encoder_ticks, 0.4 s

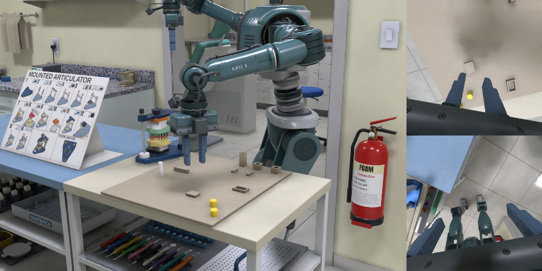R joints 116 37 -92 106 -65 97 -109, 398 -124 1191, 0 0 -100, 0 -100 0, 110. L joints 89 90 -101 84 92 -78 -76, 359 588 963, 1 -1 -100, -94 -35 0, 30. Torso joints 461. Base. Camera 416 1707 1332, -7 -96 -26, -100 8 -2
3373,2465,1005,3256,1303,3157,807,110,3060,3076,901,3005,3096,1163,1182,30,461,0,0,2048

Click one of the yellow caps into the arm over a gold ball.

3373,2465,1005,3256,1303,3157,806,110,2997,3078,872,2847,3155,1236,1010,30,461,0,0,2048
